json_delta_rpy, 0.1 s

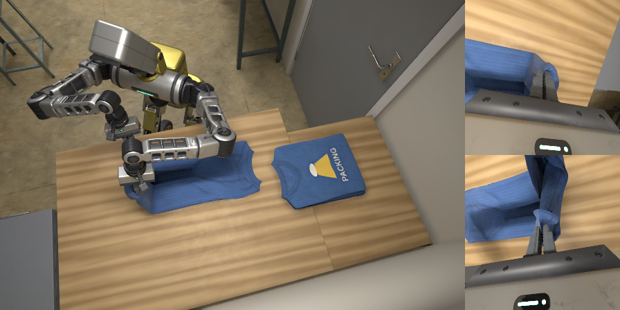R 347 62 193, 28 28 -92, 53 -84 -9, 6. L 494 153 192, 35 1 -94, 49 -85 18, 3. Base. Camera 663 524 1223, -36 -9 -93, -31 95 3

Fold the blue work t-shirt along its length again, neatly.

{"right": {"position": {"x": -4.3, "y": 9.1, "z": 3.9}, "rotation": {"roll": 0.2, "pitch": 0.4, "yaw": 0.4}, "grip": 0.03}, "left": {"position": {"x": -4.7, "y": 9.4, "z": 4.3}, "rotation": {"roll": -0.1, "pitch": -0.2, "yaw": -0.5}}}
